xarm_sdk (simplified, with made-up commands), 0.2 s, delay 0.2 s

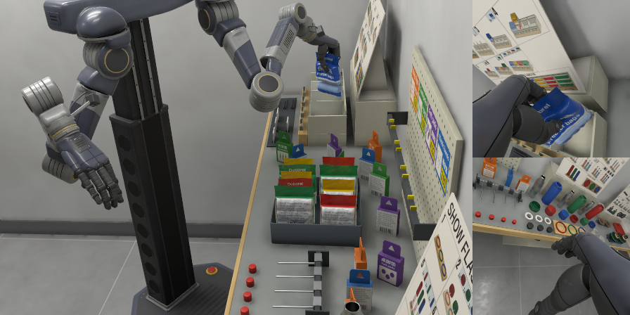R 291 -446 1108, 0 -1 -100, 100 0 0, 96, tips 15 -12 123, 21 106 124, 4 106 125, -13 107 122, -28 104 102. L 297 494 1091, 2 7 -100, -37 -93 -7, 8, tips 16 -36 124, 21 -59 125, 4 -59 125, -13 -56 122, -27 -56 109. Base. Camera 1200 -979 1708, -60 64 -48, 76 64 -9
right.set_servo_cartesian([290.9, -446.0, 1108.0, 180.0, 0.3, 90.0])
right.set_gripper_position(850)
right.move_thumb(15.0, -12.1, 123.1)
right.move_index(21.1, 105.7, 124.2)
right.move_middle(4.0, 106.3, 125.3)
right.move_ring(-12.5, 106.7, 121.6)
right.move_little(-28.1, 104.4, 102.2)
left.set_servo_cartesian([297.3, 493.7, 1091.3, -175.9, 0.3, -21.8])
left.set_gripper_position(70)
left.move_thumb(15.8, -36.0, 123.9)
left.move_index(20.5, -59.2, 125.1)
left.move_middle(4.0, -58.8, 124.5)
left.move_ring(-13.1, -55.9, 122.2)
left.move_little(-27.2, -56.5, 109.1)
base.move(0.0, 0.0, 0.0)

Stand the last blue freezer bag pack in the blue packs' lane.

right.set_servo_cartesian([290.7, -445.3, 1108.3, 180.0, 0.5, 90.0])
right.move_thumb(14.9, -12.0, 123.1)
left.set_servo_cartesian([230.7, 569.1, 1095.1, -174.4, 0.6, -33.2])
left.set_gripper_position(0)
left.move_thumb(15.9, -45.8, 120.5)
left.move_index(20.3, -53.4, 123.2)
left.move_middle(4.1, -57.8, 123.5)
left.move_ring(-12.8, -54.0, 121.5)
left.move_little(-27.2, -57.2, 109.1)
base.move(0.1, -0.1, 0.0)
